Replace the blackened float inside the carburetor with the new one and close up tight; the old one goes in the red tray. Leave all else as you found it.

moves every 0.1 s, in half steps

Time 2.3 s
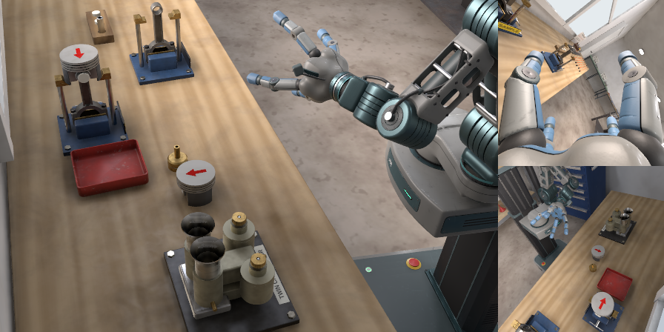C541 R527658520445510583579474556160t500407658i593500658m500593658r407500658e605608463

Rt500501500i499500500m500499500r501500500
R496500488493500496500t500512500i488500500m500488500r512500500
R491500469484498492500
R487500452474496489500t500511499i489500499m500489499r511500499
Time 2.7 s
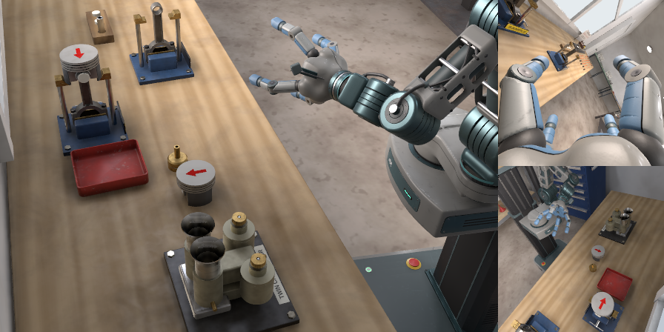C541 R526658515445519581578476558145t500418658i583500658m500583658r417500658e608607463

R485502441467494484500t500511499i490500499m500490499r510500499
R480502434462494481500t500512500i489500500m500489500r511500500
R479502428459494479500t500512500i488500500m500488500r512500500
R477500423457492478500t500513500i488500500m500488500r512500500
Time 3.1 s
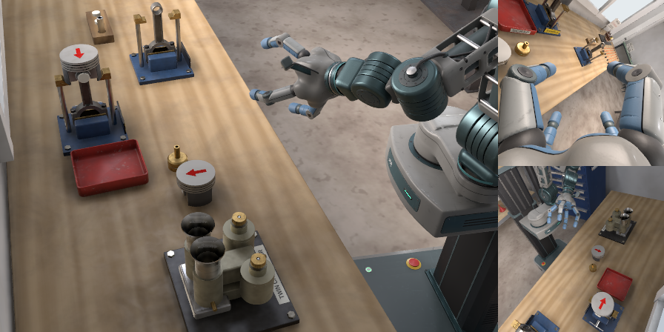C541 R522659500447548570572483567118t500433657i570500658m500570658r430500658e614605466

R475500419454492479500t500505500i488500500m500488500r512500500
R474502413451492477500t500505500i495500500m500495500r505500500
R472504412450492474500t500503500i495500500m500495500r505500500
R470504411452494475500t500510499i488500499m500488499r512500499
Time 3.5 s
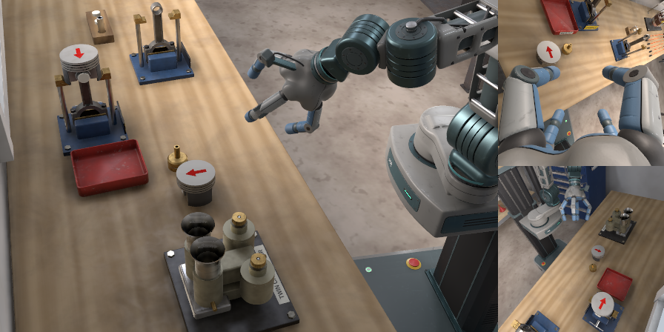C541 R517660481454577545566496575102t500440657i561500658m500561658r439500658e611605466

R470504411453494473500t500501500i499500500m500499500r501500500
R471506409455494474500i501500500m500501500r499500500
R470506411456496475500
R470506411459496475500
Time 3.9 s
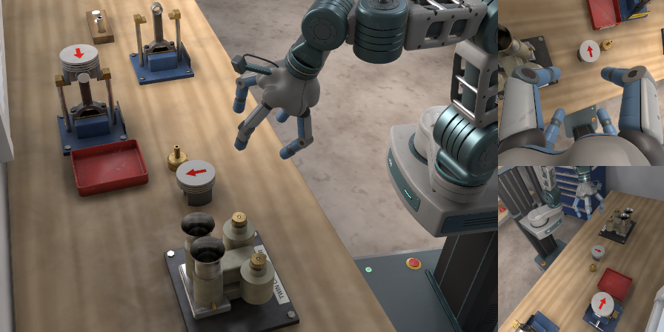C541 R511662460469594516563508577100t500440657i559500657m500559657r441500657e599606465

R469508413462496474500
R473510422470496477500
R478510430478498479500
R480512434487500480500
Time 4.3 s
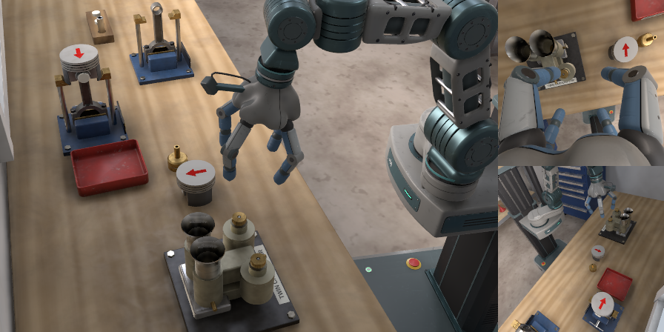C541 R507664443485599498563511577100t500440657i560500657m500560657r440500657e587608465

R480518438494500482500
R479526442501500484500
R482532453505500484500e435532472
R487532468505500484500e446522481
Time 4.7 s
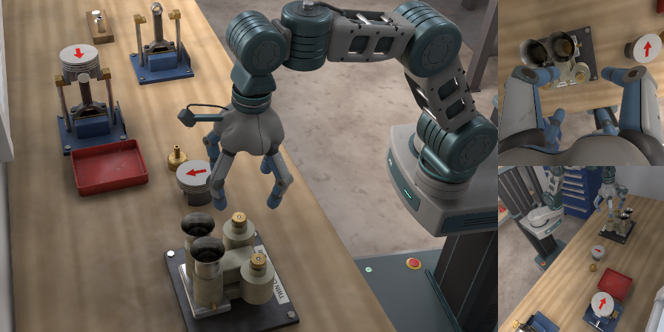C541 R503669432498600499563502577100t500440657i560500657m500560657r440500657e572614460

R495520485
hold
hold
hold
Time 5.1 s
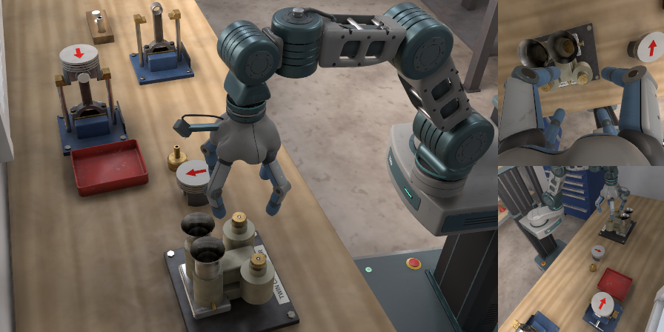C541 R503670431500600500563500577100t500440657i560500657m500560657r440500657e569615460

R497506501t500510500i490500500m500490500r510500500
R496508502500498500500t500512500i488500500m500488500r512500500
R499510502t500512500i488500500m500488500r512500500
R499512502500496500500t500512500i488500500m500488500r512500500
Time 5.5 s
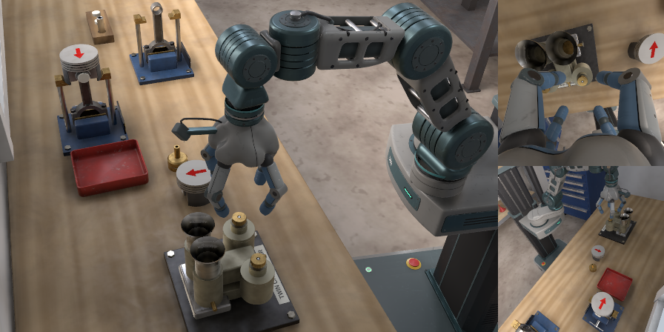C541 R503672432500600500563500578076t500453657i548500658m500548658r452500658e569615460

R499512502t500512500i488500500m500488500r512500500
R496514502500498500500t500512500i488500500m500488500r512500500
R496514502t500512500i488500500m500488500r512500500
R499516502500498500500t500503499i495500499m500495499r505500499
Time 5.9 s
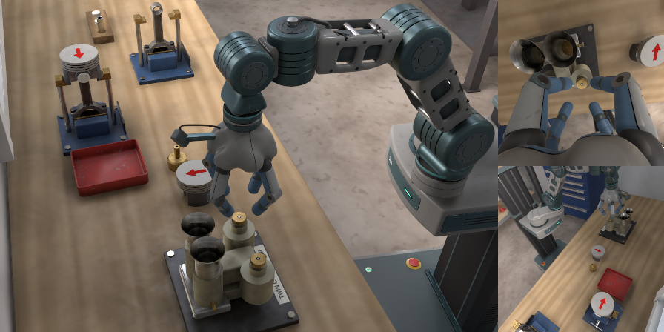C541 R502675432500600500561500579047t500468658i534500658m500534658r466500658e569615459

R499516502t500515494i477500491m500477491r523500491
R499516502t500504499i493500498m500493498r507500498
R499516502t500515494i477500490m500478490r523500490
R500516500500498500500t500496503i507500504m500507504r494500504
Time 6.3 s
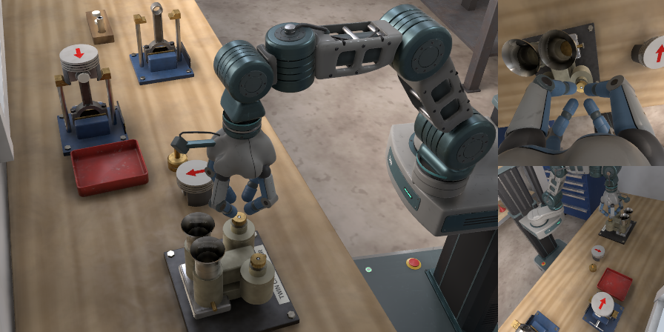C541 R502679432500600500561500579018t500480653i516500651m500517651r484500651e569615459

R500518500t500505498i491500497m500491497r509500497
R500518500t500492504i512500506m500512506r488500506
R500516500i509500504
R500514500
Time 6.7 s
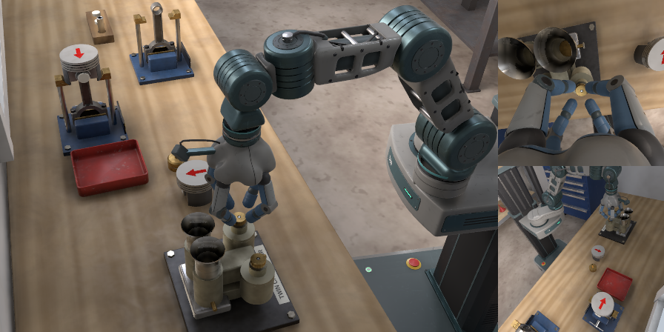C541 R502682432500600500560500580034t500473657i525500657m500526656r475500656e569615459

R500514500
R500514500
R500514500
R500512500r499500500
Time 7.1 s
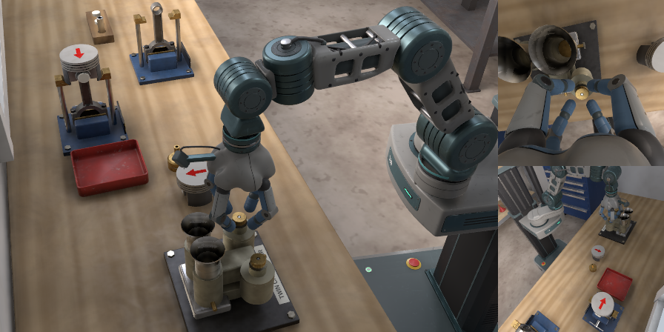C541 R502685432500600500560500580037t500472657i528500657m500528657r472500657e569616459

R499510502
R499508502
hold
R500502500
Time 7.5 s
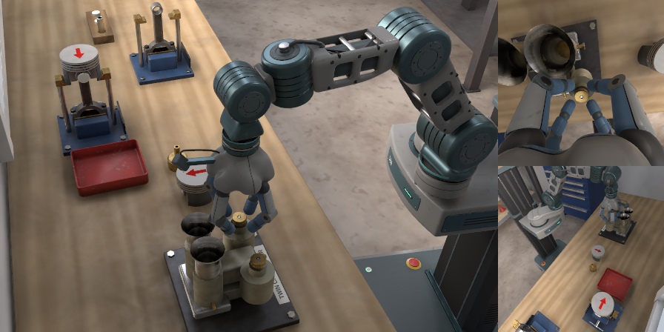C541 R502687432500600500560500580037t500472657i528500657m500528657r472500657e568616459

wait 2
Rt500504500i495500500m500495500r505500500
hold
R500498500t500504500i495500500
Rt500504500i495500500m500495500r505500500
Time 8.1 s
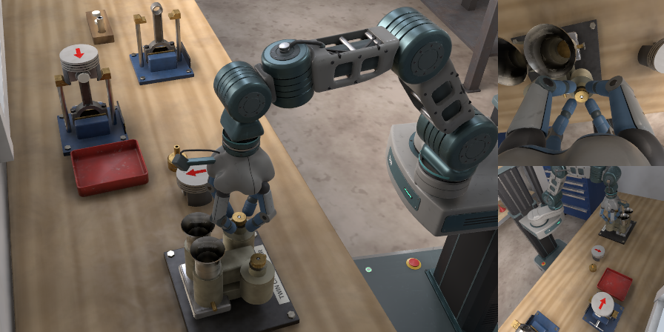C541 R502687432500600500560500580029t500476657i524500657m500524657r476500657e569616459

Rt500504500i495500500m500495500r505500500
Rt500504500i495500500m500495500r505500500
Rt500504500i500500499m500501500r505500500
R500500500t500505500i501500499m500501500r501500500
Rt500506497i487500494m500487494r511500495
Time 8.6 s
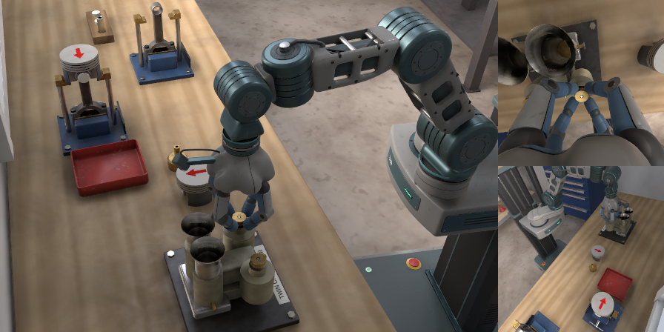C541 R502687432500600500560500580022t500481658i522500658m500522658r480500658e569616459

Rt500516490i470500483m500470483r526500483
R499500502500494500500t500520487i464500478m500465478r533500478
R500500500500456500500t500523486i462500475m500462474r536500475
R500498500500414500500t500525484i459500470m500459469r539500470
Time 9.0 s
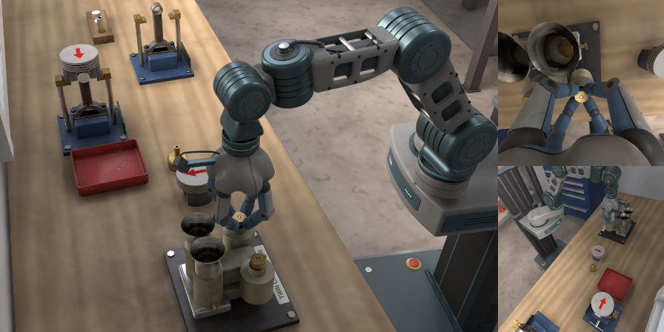C541 R502687432500600500549500587017t500482656i519500657m500519657r482500657e568616459

R500498500500392500500t500523485i461500472m500461471r537500472
R500498500500388500500t500526482i457500467m500457466r541500467
R500498500500388500500t500529480i454500462m500454461r544500462e501496503
R500498500498388499500t500530478i453500459m500452458r546500459
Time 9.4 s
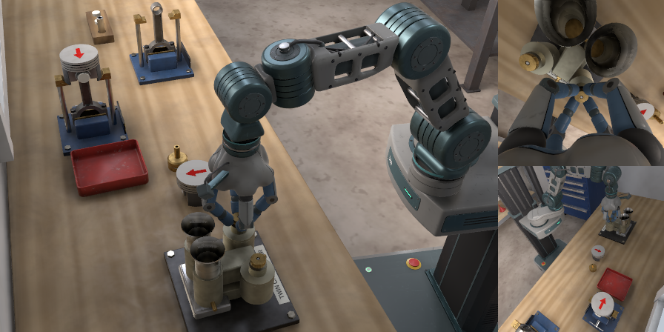C541 R502687432500600501472499596017t500483655i519500657m500519657r482500657e568615460

R500498500498388499500t500530479
R498498499498388499500
R498498499500390500500
R498498499500388500500e498498503
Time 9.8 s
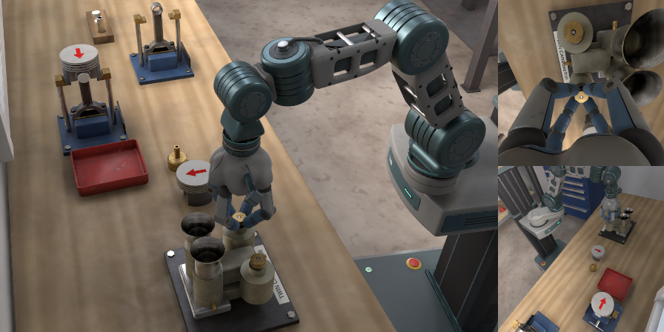C541 R502687432500600501411500545017t500483655i518500657m500519657r482500657e567613461

R498498499498388499500
R498498499498388499500
R499498497500388500500
R499498497500390500500
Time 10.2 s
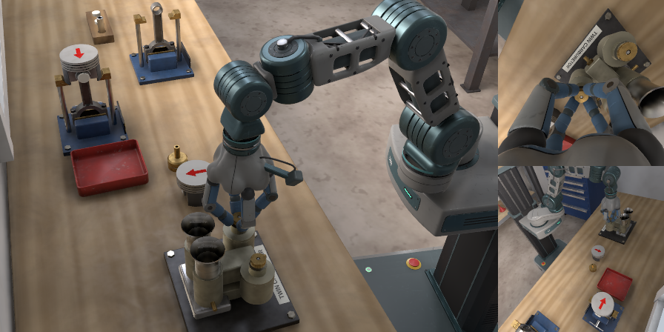C541 R502687433500600500406500465017t500483655i518500657m500519657r483500657e567612463

R499498497501388498500
R499498497501388498500e496500502
R499498497500388500500
R501498498500388500500
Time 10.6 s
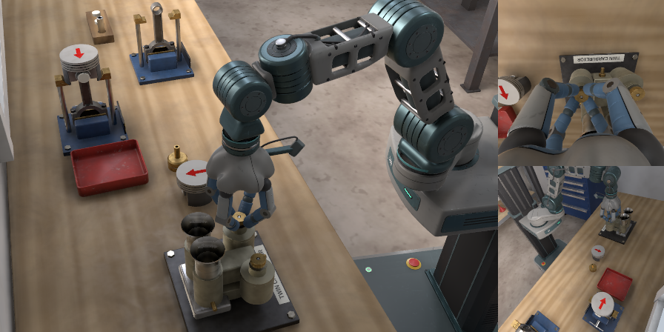C541 R502687433500600500461500408017t500483656i518500657m500519657r483500657e566612464

R501498498500388500500
R502498497500388500500
R502498497500388500500
R501498498500388500500
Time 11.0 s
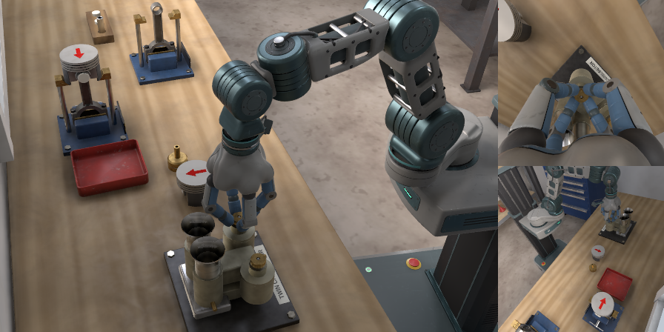C541 R501687432500600500541500409017t500483656i519500657m500519657r483500657e564611467

R501498498500388500500e495498504
R501498498502390501500
R503498499502390501500
R503498499500396500500
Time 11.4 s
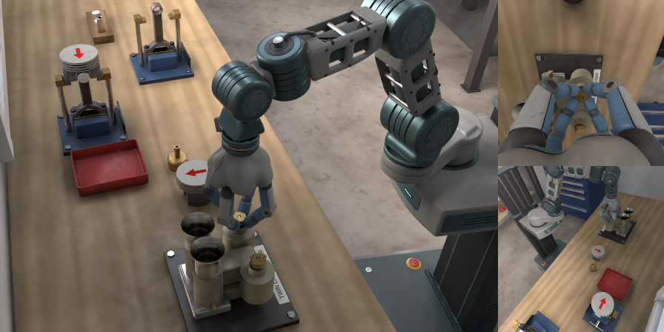C541 R501687432500600500595500467017t500483656i519500657m500519657r483500657e563610468

R503498499500434500500i453501460r546501459
R503500499500474500500
hold
hold
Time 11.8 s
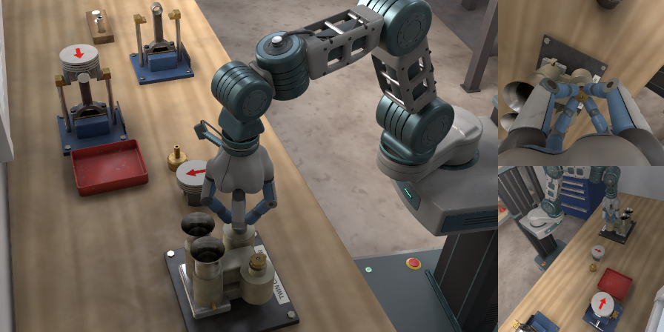C541 R502687432500600500600500497017t500483656i519500657m500519657r483500656e562610470

R503498499t500523485i462501472m500461471r538501471
R503496499t500508496i485500493m500485493r514500493
R503494499t500499500i501500500m500501500r499500500
Rt500497500i503500500m500503500r497500500
R500494500t500496499i504500499m500505499r495500499
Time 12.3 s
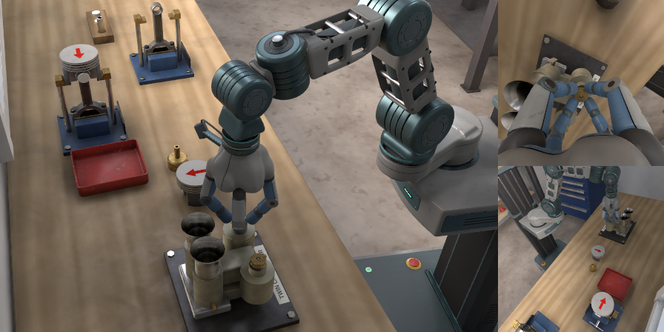C541 R502686432500600500600500497023t500479656i522500658m500521657r480500657e562610470

R500494500t500497499i503500499
Rm500503500
R500498500500510500500t500499501i502500500m500502500r497500500
R502500501500550500500t500498502m500502501r497500501
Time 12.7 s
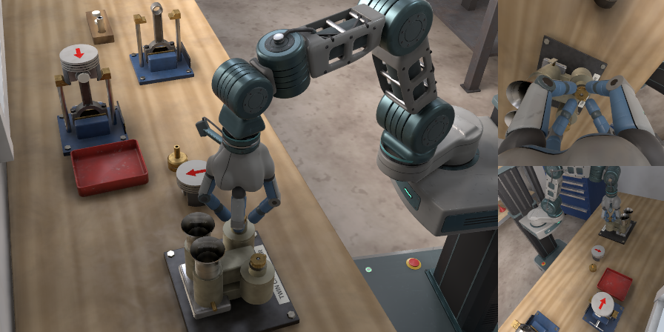C541 R502685432500600500599500490029t500476656i525500657m500525657r476500656e562610470

R502500501500592500500i502500500
R499500502500614500500t500498501i501500501
R500500500500618500500m500501500
R500500500500618500500t500499500e511504483
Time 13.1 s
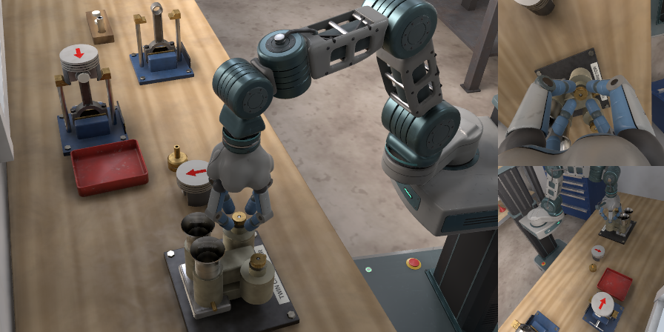C541 R502686432500600500560500420033t500474657i526500658m500526657r474500657e564610468

R500500500500618500500t500499500
R500500500500618500500
R499500502500618500500
R499500502500618500500
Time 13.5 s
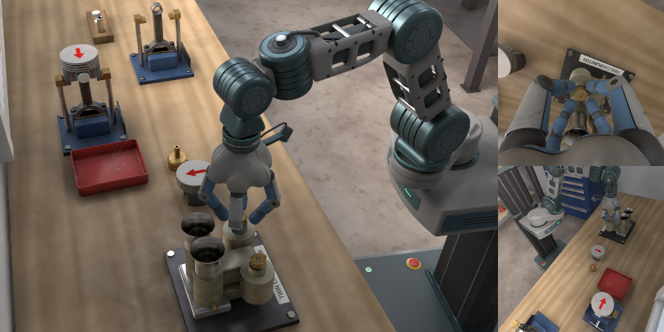C541 R502686432500600500478500402034t500473657i526500658m500526657r474500657e565611465

R500500500500618500500
R500498500500618500500
R500498500500618500500
R500500500500618500500e506508487
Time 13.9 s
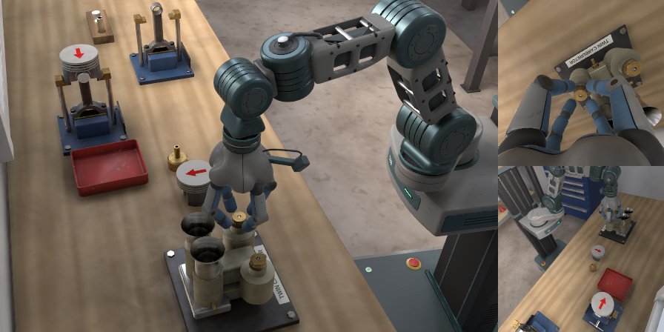C541 R502685432500600500411500454034t500473657i526500658m500526657r474500657e566612463

R500500500500618500500
R500500500500618500500
R500500500500618500500
R500500500500618500500
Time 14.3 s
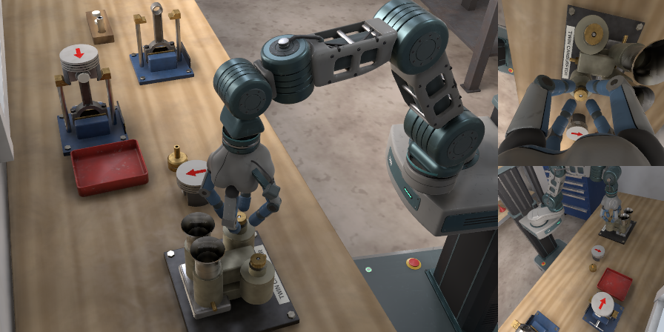C541 R502686432500600500408500538034t500473657i526500658m500526657r474500657e567613461

R500500500500618500500
R500500500499618502500
R499500502499618502500
R500502500500618500500
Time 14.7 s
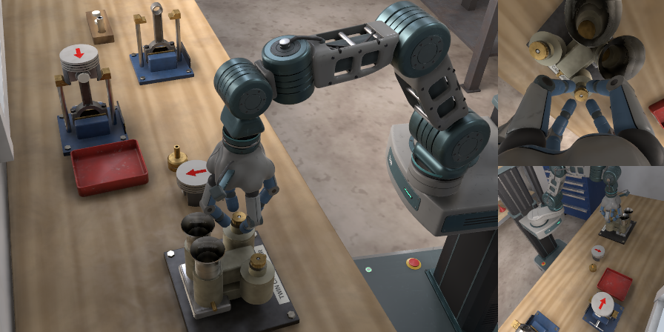C541 R502686432500600500470500595034t500473657i526500658m500526657r474500657e568614460

R500504500500618500500e504510490
R500506500500618500500
R502504501500610500500
R501504503500570500500
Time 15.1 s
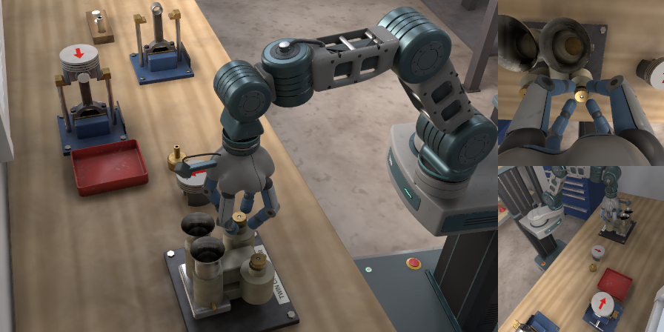C541 R502687432500600500548500588034t500473657i526500658m500526657r474500657e568616459

hold
hold
R500500500500500500500
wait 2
Rt500505500i494500499m500495500r504500500
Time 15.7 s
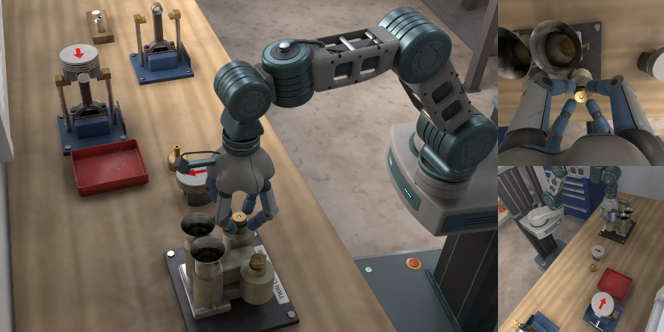C541 R502687432500600500552500585034t500474657i526500658m500526657r474500657e569616459

R500498500
Rt500505500i495500500r504500500
Rt500505500i496500500m500495500r504500500
Rt500505500i501500500m500495500r504500500
R500500500t500501500m500498500r504500500
Rt500501499i498500499r501500500
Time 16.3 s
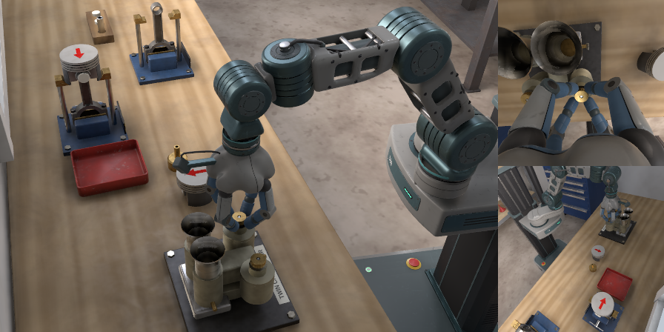C541 R502687432500600500552500585022t500480658i522500657m500521658r480500658e569616459

Rt500507497i488500496m500489495r508500496
Rt500512494i481500492m500482491r515500492
Rt500512494m500482490r516500491
R500500500500492500500i483500492
R500500500500454500500m500482491
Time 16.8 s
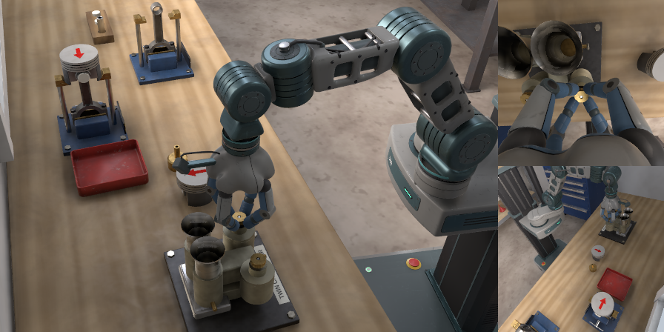C541 R502687432500600500550500587018t500482657i519500657m500519657r482500657e568616459

R500500500500414500500i483500491r516500492
R500498500500394500500t500512494i481500490m500480490r517500491
R500498500500390500500t500514493i479500488m500478488r520500489
R500500500500388500500t500515492i477500487m500476486r522500488e501498503
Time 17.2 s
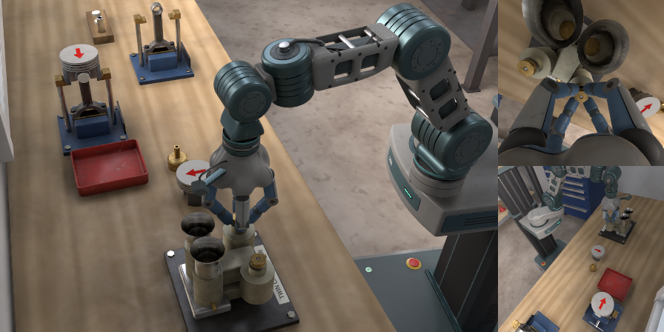C541 R502687432500600501482500598018t500482657i519500657m500519657r482500657e568615460

R500500500500388500500
R498498499498388499500
R498498499498388499500
R498498499500388500500
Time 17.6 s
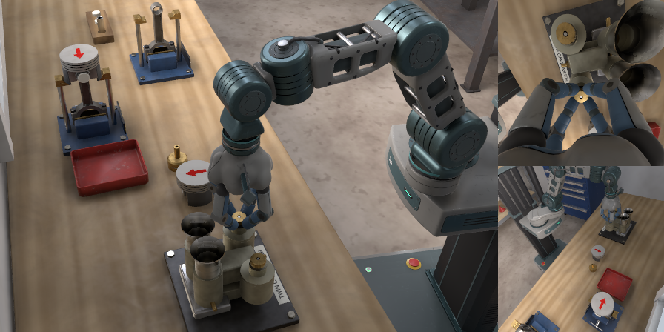C541 R502687432500600500416500554018t500482657i519500657m500519657r482500657e567614461

R498498499500388500500
R498498499500388500500e499498502
R499498497500388500500
R499498497500390500500
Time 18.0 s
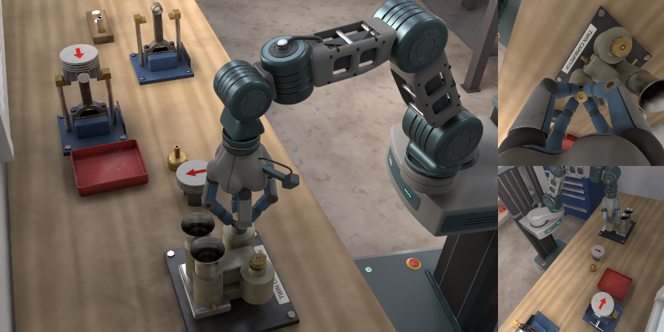C541 R502687432500600500403500475018t500482657i519500657m500519657r481500657e567613462

R499498497500390500500
R499498497500388500500
R499498497500388500500
R499498497500388500500
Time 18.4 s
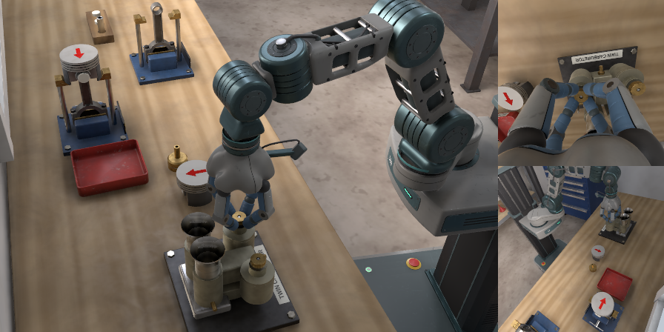C541 R502687432500600500452500412018t500482657i519500657m500519657r482500657e566612464

R501498498500388500500
R501498498500388500500e497498505
R501498498500388500500
R501498498500388500500
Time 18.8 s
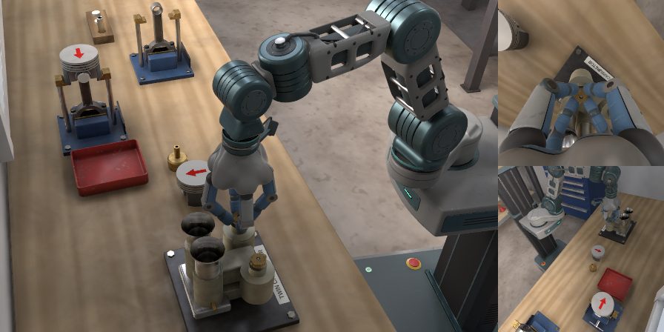C541 R502687432500600500531500405018t500482657i519500657m500519657r482500657e565611466

R501500498500388500500
R501498498500388500500m499477487r522500487
R501498498500388500500
R501498498500390500500t500515493m499477487e496498507
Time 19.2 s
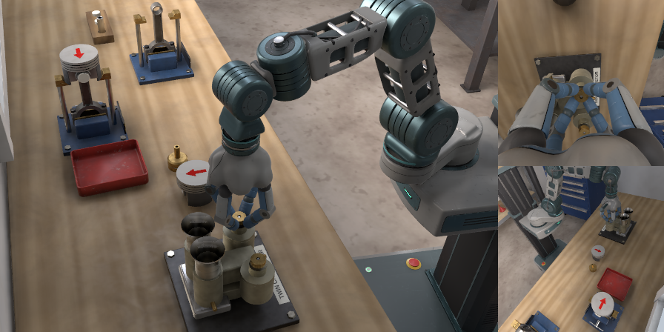C541 R502687432500600500591500458018t500482657i519500657m500519657r482500656e563610469

R501498498500396500500m499477487
R501498498500434500500m499477487
Rm499477487r521500488
R500500500500496500500m499477487
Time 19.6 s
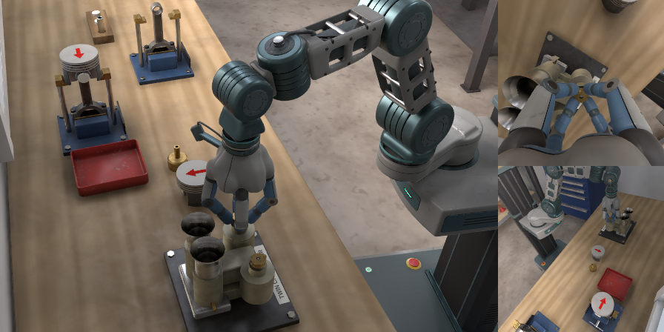C541 R502687432500600500600500506018t500482657i519500657m500519657r482500656e562610469

Rm499477487
Rm499477487
Rt500511495i482500491m499482491r516500492
R500498500t500504498i494500497m500494497r506500497
R501496498t500499500i501500500m500501500r499500500
R500496500t500497500i503500500m500503500r497500500
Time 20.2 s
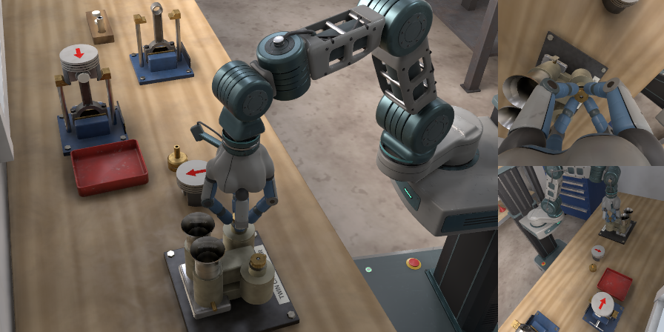C541 R502686432500600501600500507021t500481657i521500657m500520657r481500657e562610469

R500494500t500495500i504500500m500505500r495500500
R502494501t500493500i505500500m500506500r493500500
R502496501498508499500t500495500i504500500m500504500r495500501
R500498500498550499500
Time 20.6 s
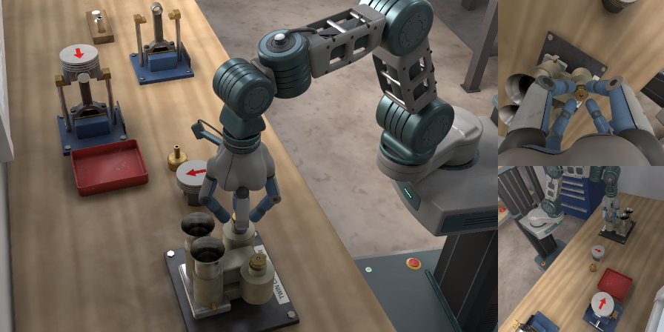C541 R502685432500600500600500505033t500474657i526500658m500526658r475500657e563610470

R499498502500594500500
R500500500500616500500
R500500500500620500500
R500500500500620500500e510504480
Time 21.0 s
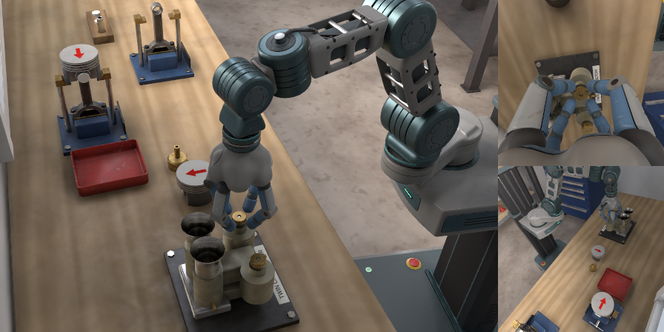C541 R502685432500600500575500434034t500473657i527500658m500526657r474500658e564610468

R500500500500620500500
R501500498500620500500
R499500502500620500500
R499500502500620500500
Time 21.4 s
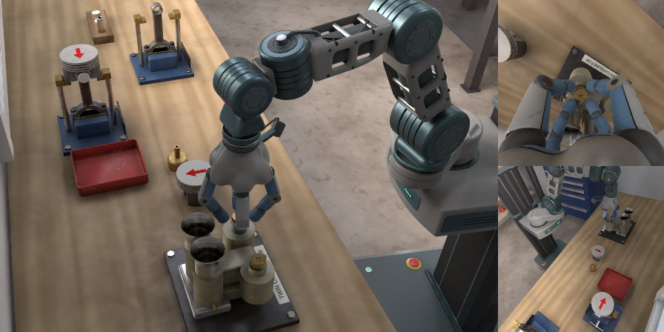C541 R502685432500600500496500400034t500473657i527500658m500526657r474500658e566611465

R500500500500620500500
R500500500500620500500
R500500500500620500500
R500498500500620500500
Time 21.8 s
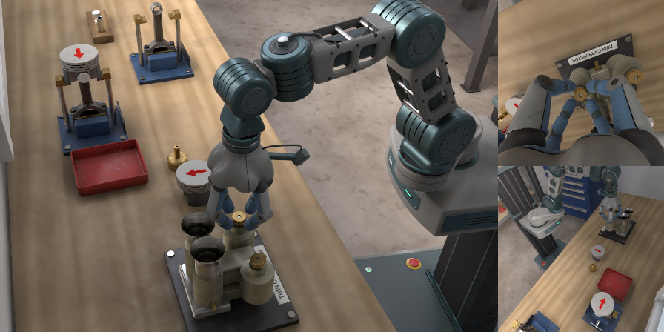C541 R502685432500600500420500440034t500473657i527500658m500526657r474500658e567612463

R500500500498620499500e507508488
R500500500498620499500
R502500501500620500500
R499500502500620500500
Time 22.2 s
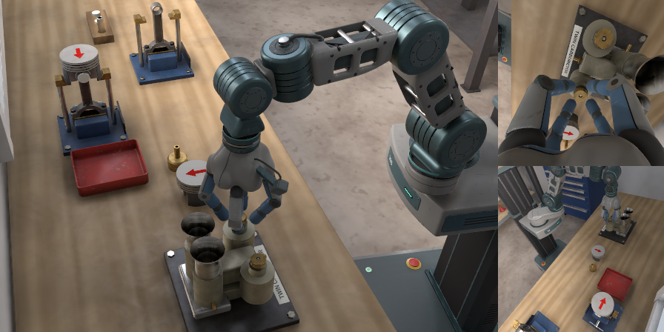C541 R502685432500600500403500523034t500473657i527500658m500526657r474500658e568613461

R499500502500620500500
R500500500500620500500
R500500500500620500500
R500502500500620500500
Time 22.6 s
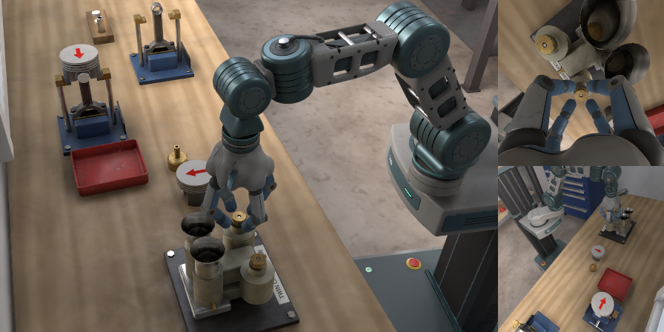C541 R502685432500600500457500590034t500473657i527500658m500526657r474500658e568614460

R500504500500620500500
R500504500500620500500e507512493
R500504500500612500500
R503504499502572501500
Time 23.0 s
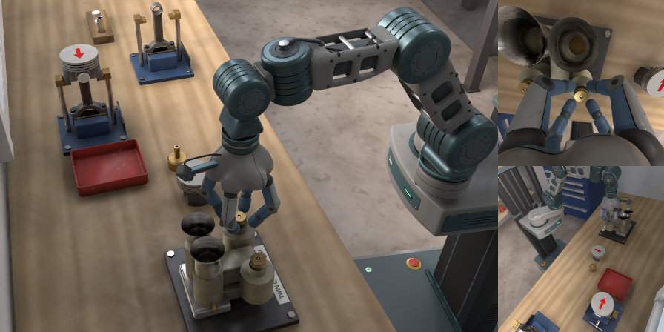C541 R502686432500600500540500592034t500473657i527500658m500526657r474500658e568616459

hold
R500500500500504500500
hold
hold
